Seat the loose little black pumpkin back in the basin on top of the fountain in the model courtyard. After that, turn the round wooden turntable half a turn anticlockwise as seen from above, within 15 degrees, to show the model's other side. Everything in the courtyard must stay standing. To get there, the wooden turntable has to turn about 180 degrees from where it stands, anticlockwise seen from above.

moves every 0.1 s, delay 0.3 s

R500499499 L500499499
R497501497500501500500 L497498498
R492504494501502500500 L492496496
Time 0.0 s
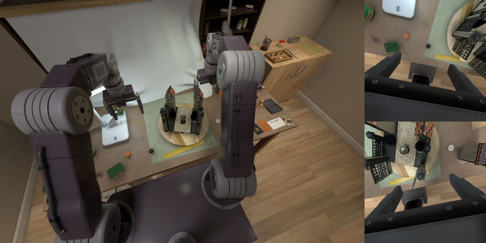C556 R532639382500600500595500533110e534556319 L439639350500600500595500532110e444555288

R483510490502504500500 L483491493
R473516485503506500500 L474485489
R465521480504507500500 L468482487
R461524478505507500500 L466482487
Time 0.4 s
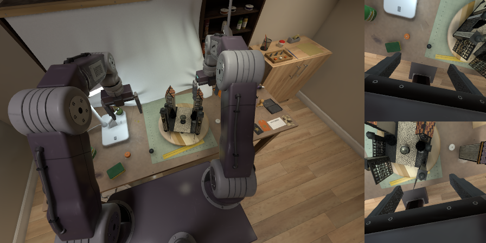C556 R530641380500600501595500530110e534555319 L437638349500600500595500532110e443554287

R460526477504508500500 L471485489
R461527478504508500495 L481490493
R462528478503507500500 L491495496
R462529478503506501486
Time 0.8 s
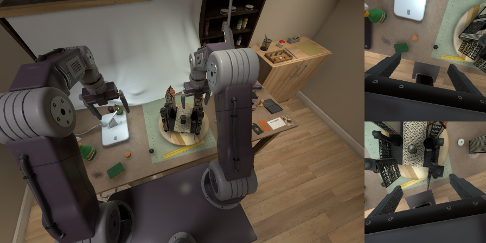C556 R516651373501600507598498520110e528552314 L424631345500600500595500532110e438552283

R462529479503506501500
R462529479503506501491
R463530480503506501500
R463532480503505501490
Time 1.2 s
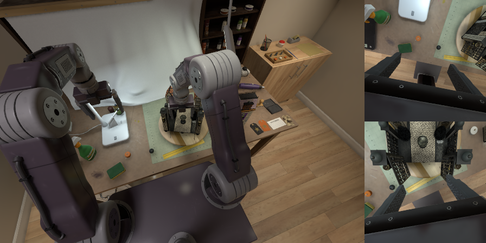C556 R499664363503599511599496510096e519553312 L420629343500600500595500532110e437551282

R463533481502505501500
R464534483502505501491
R465536485503505501500
R466537485503506501492
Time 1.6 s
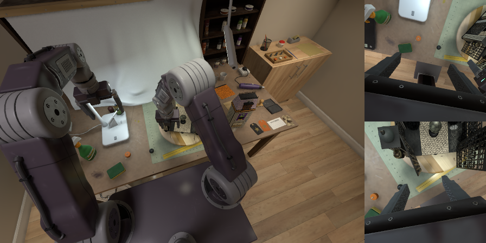C556 R483677355504599515600496501077e506559313 L420629343500600500595500532110e437551282

R467537486504506501500
R468538488504505501490
R468540489504505502500
R469541491504505502500
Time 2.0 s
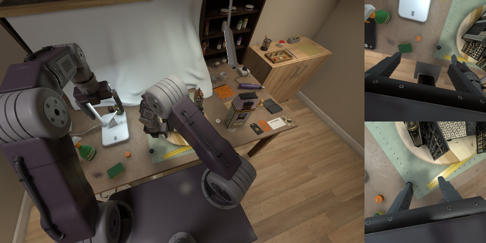C556 R468693348505598519600496492060e492571313 L420629343500600500595500532110e437551282

R473541494504505502500
R477539496504504502500
R484531498503503501500
R492521501
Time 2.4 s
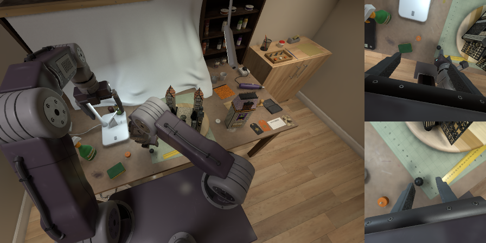C556 R454711344506597524599498485050e480588310 L420629343500600500595500532110e437551282

R497511502
R500504501
hold
hold
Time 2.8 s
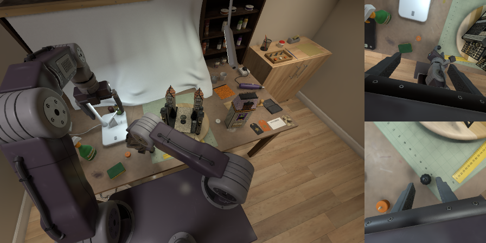C556 R448723343506596527598499481050e475603308 L420629343500600500595500532110e437551282

hold
hold
R501499500
R502498500 L502498499
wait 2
R501500499500500500494
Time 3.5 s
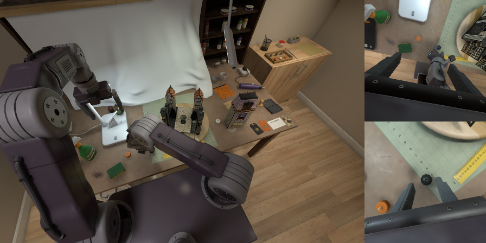C556 R448724343506596527598500481050e474605308 L420629343500600500595500532110e437551282

R501503500
R502507501
R503513504501500501497
R503519506 L502499499
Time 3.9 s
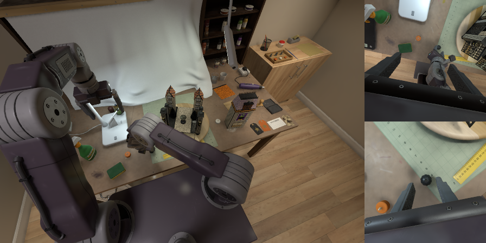C556 R448724344506596527598499481049e474604308 L420629343500600500595500532110e437551282

R503522506
R503521506
R502516504
R501510502
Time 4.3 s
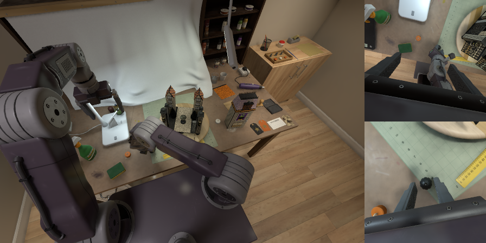C556 R449730346505596527598500481041e475610309 L421629343500600500595500532110e437551282

hold
hold
hold
R501499500500500500494
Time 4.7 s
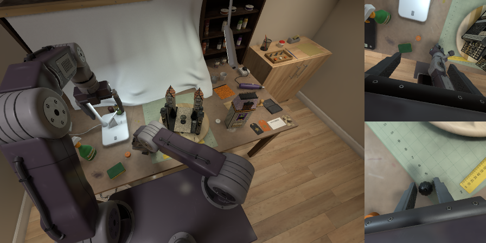C556 R449737347505596527598500481041e476618310 L421629343500600500595500532110e437551282

hold
R501500499500500500494
hold
R501499499500500500494
hold
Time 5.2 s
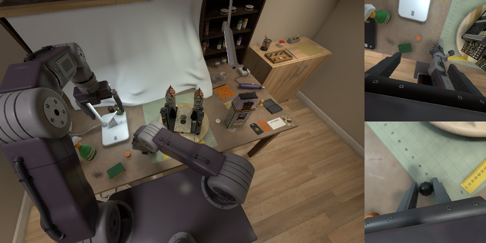C556 R449737347505596527598500481035e476618310 L421629343500600500595500532110e437551282

R501499500500500501494
hold
hold
hold
R501493499
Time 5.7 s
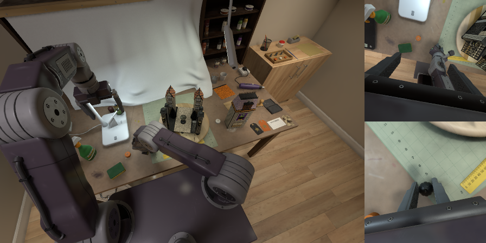C556 R449737347505596527598500481033e476618310 L421629343500600500595500532110e437551282

R501485499
R504472499500500499500
R510462500
R523459500499500497500
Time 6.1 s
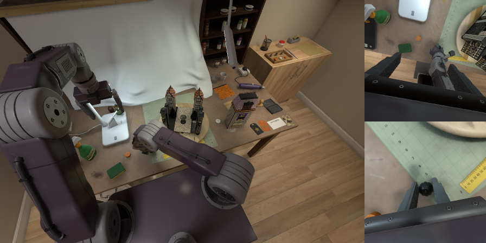C556 R449735347504596527598501481033e476617310 L421629343500600500595500532110e437551282

R535461500497500495500
R543465499497501495500
R548469499497501494500
R550471499497500494500
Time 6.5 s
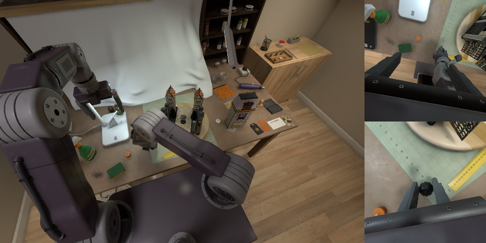C556 R456720348506596527598499482033e477601311 L421629343500600500595500532110e437551282

R551473500497500494500
R551474502498501494500
R550475506498501494500
R548476513499500496500
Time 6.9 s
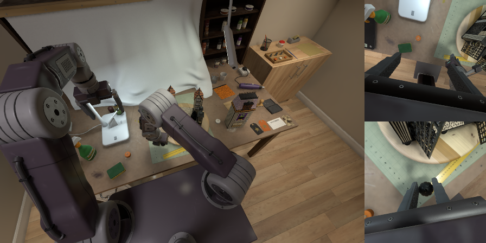C556 R475707348513597522598491482033e485584315 L421629343500600500595500532110e437551282

R544477522
R536481533500499499500
R527485542501499501500
R517488549502499503500
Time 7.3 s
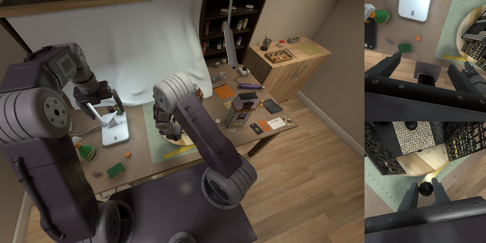C556 R495696352518596520597486482033e496573319 L421629343500600500595500532110e437551282

R508491553503499505500
R502494554504498505500
R499496554505498506500
R497501551504499506500
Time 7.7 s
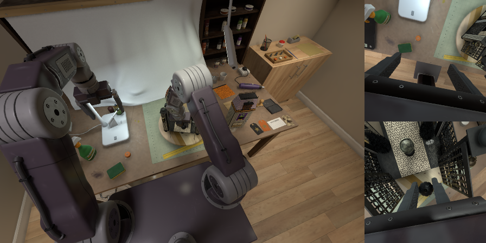C556 R504690371515597521598489483033e508570325 L420629343500600500595500532110e437551282

R497506544503499505500
R498508531503499503500
R499508518
R500505507
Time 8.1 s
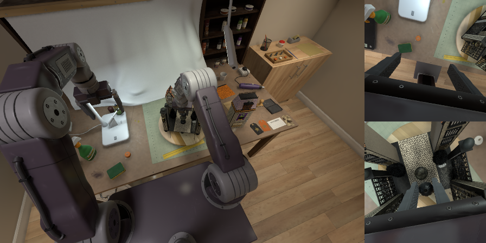C556 R504690390507597525599497484033e514577332 L420629343500600500595500532110e437551282

hold
hold
hold
hold
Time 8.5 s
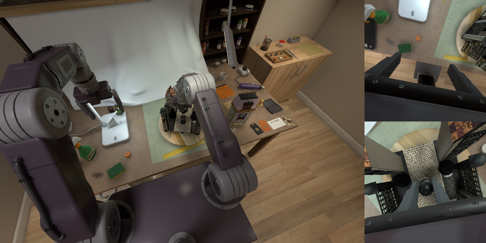C556 R503693399505596527599500485033e515585336 L421629343500600500595500532110e437551281

hold
R499499499
hold
hold
hold
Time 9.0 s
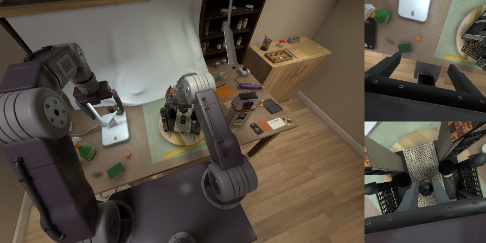C556 R503693399505596527599500485033e515585336 L420629343500600500595500532110e437551282

R500502499
R500506499
R500512499
R500517498500499501500
R500520499
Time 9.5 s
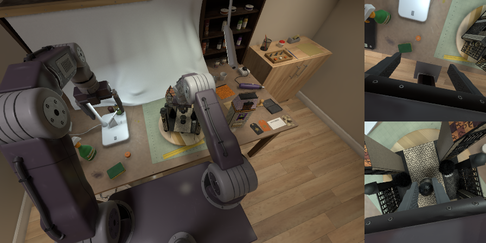C556 R503694400505596527599500485033e515585336 L420629343500600500595500532110e437551282

R501520499
R501518499
R500515499
R500511499
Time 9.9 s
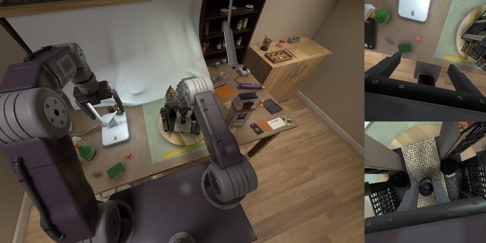C556 R503701399504596527599500486033e515590338 L420629343500600500595500532110e437551282

R500507498500500500516
R500502499
R500500499
hold
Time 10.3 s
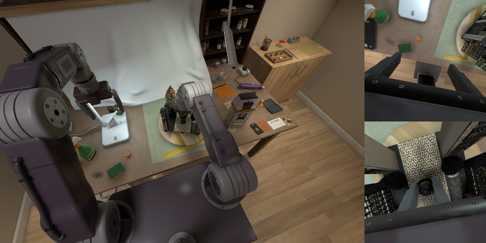C556 R503708399504596527599500486033e514596339 L420629343500600500595500532110e437551282

hold
hold
R500493499 L503502500502502500500
R500485499 L508505502503504499494
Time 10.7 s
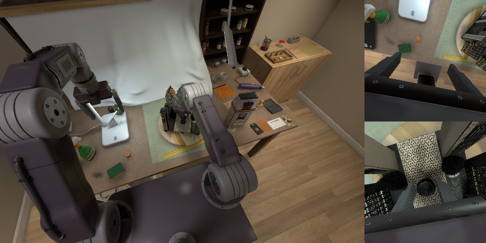C556 R503709399504596527599500486049e514597339 L420629343500600500595500532110e437551282

R500473498500499500500 L515510506506508499500
R501462496500498500500 L521515510508512499475
R501454493500496500500 L526520514510514498500
R502451489499495500500 L528524516511515497475
R504450486499495500500 L528530517510515497500
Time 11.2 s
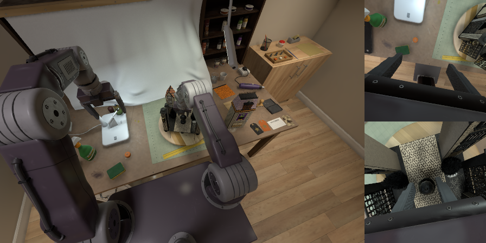C556 R503703399503596527599500486049e515592338 L424632344501600505597498526104e438550280

R506451483499495500500 L527534518510516496472
R510452481499495500500 L525539517510516496500
R515455479498495499500 L523544516510516496477
R523460477498494499500 L521547514510515496500
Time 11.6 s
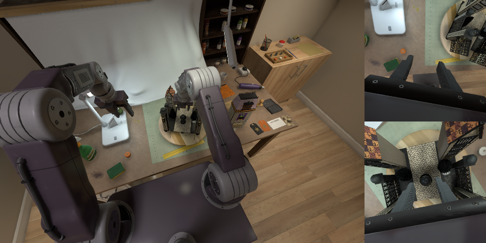C556 R504683396501596527600501493049e517574332 L435642352506598518600493504057e441550282

R530467475498494500500 L518549511510514496495
R537476474498494500500 L515551509510514497500
R542484473498493500500 L513552508510513498500
R545493474498493500500 L510552509510512499500
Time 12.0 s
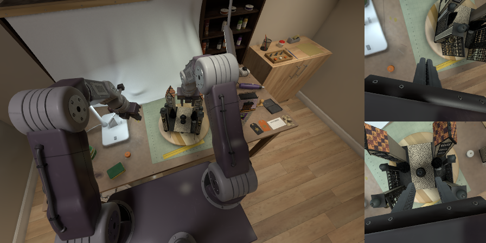C556 R510664387500596526600500501049e523558321 L445661359518595528597488479003e441557290

R546499475499494499500 L508551511510512500500
R546504476499494499500 L507550515511511501500
R547507476498493499500 L507549520512511502500
R547509476498493499500 L506545528513510504500
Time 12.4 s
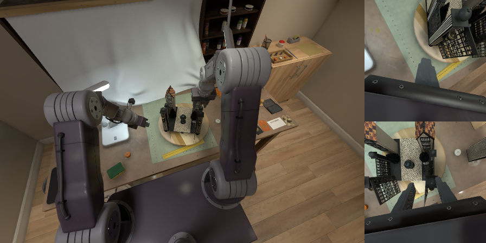C556 R527656377496597525599501511049e533549311 L451684363527590535590489459000e438571302

R546510476498493499500 L506539536514509505500
R543511477498492499500 L506533543515508506500
R538510480499492499500 L506528547515507507500
R527507485499494499500 L508526545513505507500
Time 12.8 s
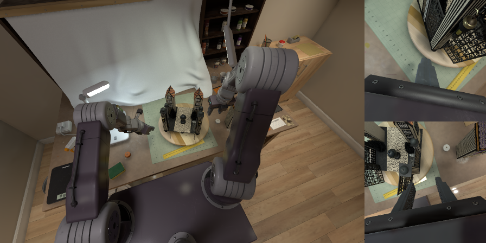C556 R547659367494597523598501521049e543547307 L454705371531585544582499443000e438592310

R516505490499497499500 L509525540511503505500
R508502495 L507523526508501503500
R502500497500499499500 L504521512
L502517505
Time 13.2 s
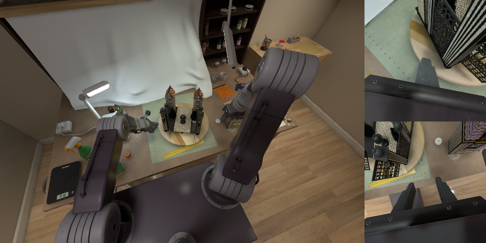C556 R562663359492598521595501531049e551548306 L457719390528578556575518436000e441615313

L500512502
L500506500501500500500
hold
hold
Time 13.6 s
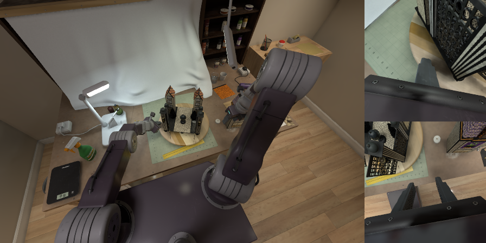C556 R564664358492598520595501533049e552549306 L460728397527575560574524437000e443633309

hold
hold
L500504497
R499499501
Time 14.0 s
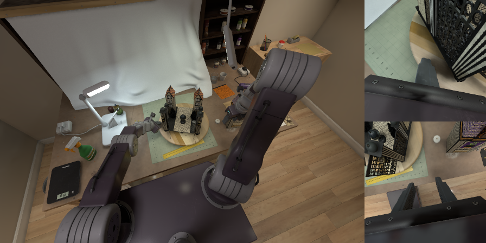C556 R564664359493598520595500532049e552549308 L460729398527574561574525437000e443636309

hold
hold
hold
L501504495499500499500
L501503492498500498500
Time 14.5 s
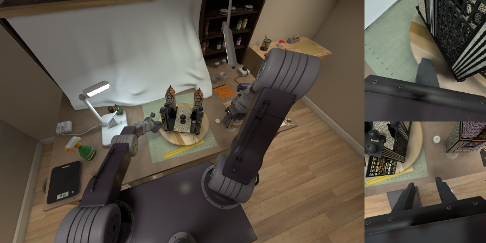C556 R564664359493598520595500532049e552549308 L460729398527574561574525437000e443636309

L502503486497500496500
L504503481497501494500
L507503474495501492500
L511503468493500491500
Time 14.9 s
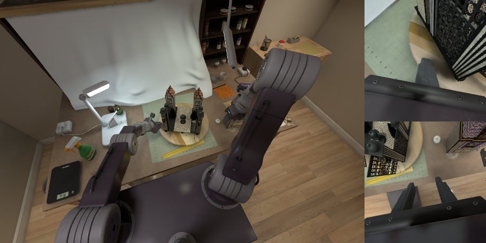C556 R564664359493598520595500532049e552549307 L460729396528575560574523437000e443635309

L517503462492500490500
L523503458491501489500
L529502458491502490500
L533502461491502492500
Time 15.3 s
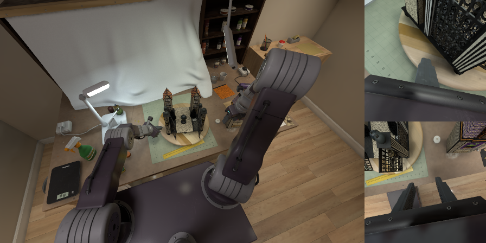C556 R564664359493598520595500532049e552549307 L463729386538575555576509436000e441627311

L537502465492502493500
L540502468493502494500
L543502474494502496500
L546502479495503497500
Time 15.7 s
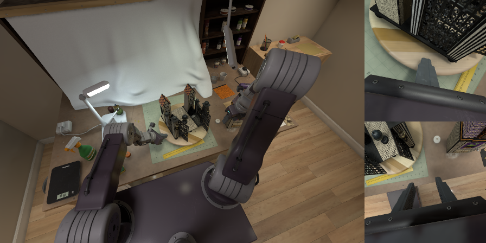C556 R564664359493598520595500532049e552549307 L475729369548575545575491435000e443620313

L547502485
L546502490499502499500
L542503495500503500500
L537503499
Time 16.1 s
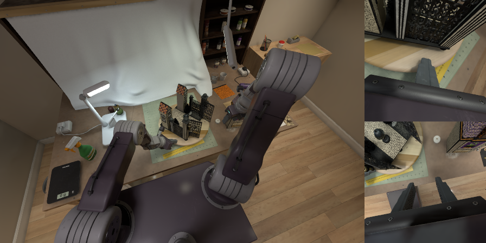C555 R564664359493598520595500532049e552549308 L493729359553575538573482434000e453617314

L529503501501502501500
L522503502
L514503502501501501500
L508502502
